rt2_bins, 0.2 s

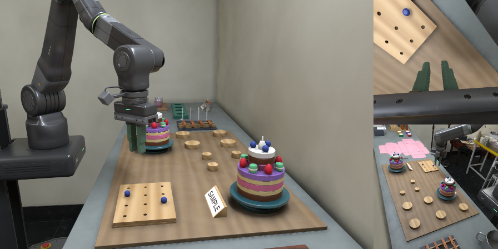R 407 -408 107, 0 0 -100, -73 69 0, 19. Base. Camera 423 -1140 357, 15 96 -25, 99 -16 0

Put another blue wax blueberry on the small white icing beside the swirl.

0 120 94 117 128 128 101 210 128 128 128
